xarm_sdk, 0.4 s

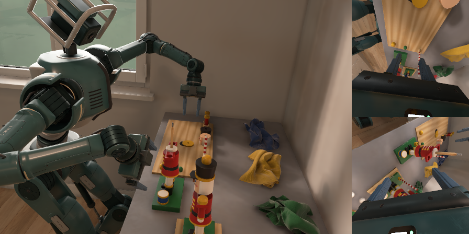R 356 -284 978, 26 63 -73, 10 73 67, 110. L 450 221 941, 0 -44 -90, 100 0 0, 46. Base. Camera 500 -1062 1501, -8 91 -41, 99 11 5
right.set_servo_cartesian([356.3, -283.7, 978.4, 137.2, 7.5, 165.5])
right.set_gripper_position(850)
left.set_servo_cartesian([450.3, 220.9, 941.2, -179.9, 26.4, 90.0])
left.set_gripper_position(359)
base.move(0.0, 0.0, 0.0)

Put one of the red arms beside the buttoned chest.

right.set_servo_cartesian([356.3, -283.6, 978.5, 137.2, 7.5, 165.5])
left.set_servo_cartesian([477.0, 315.7, 919.9, -180.0, 21.3, 89.9])
base.move(-0.1, 0.1, 0.0)
